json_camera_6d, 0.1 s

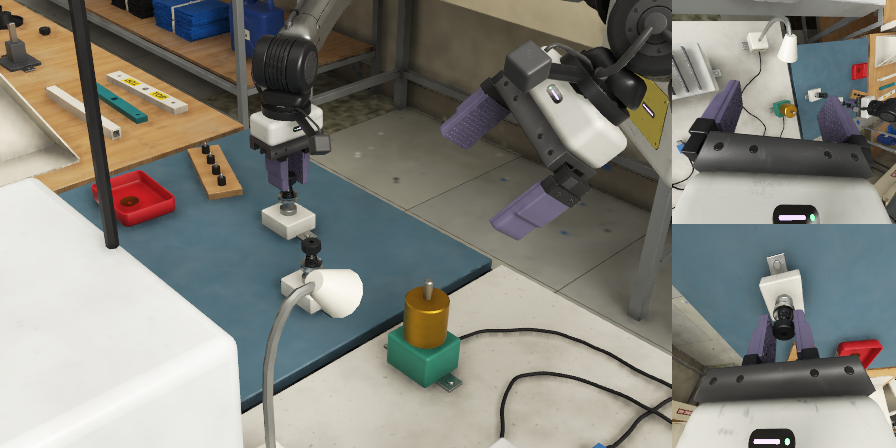R -71 -71 1269, -1 85 53, -77 33 -55, 25. L 126 -41 718, -69 60 41, -31 -76 58, 94. Base. Camera 1490, 1 -85 -52
{"right": {"position": [-0.071, -0.071, 1.269], "rotation": [0.641, 0.409, -0.650, -0.768, 0.330, -0.549], "gripper": 0.025}, "left": {"position": [0.126, -0.041, 0.718], "rotation": [-0.652, -0.270, -0.709, -0.313, -0.756, 0.575], "gripper": 0.094}, "base": [0.000, 0.000, 0.000]}

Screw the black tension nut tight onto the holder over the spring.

{"right": {"position": [-0.071, -0.071, 1.270], "rotation": [0.206, 0.513, -0.834, -0.979, 0.094, -0.183], "gripper": 0.020}, "left": {"position": [0.126, -0.041, 0.718], "rotation": [-0.652, -0.270, -0.709, -0.313, -0.756, 0.575], "gripper": 0.094}, "base": [0.000, 0.000, 0.000]}
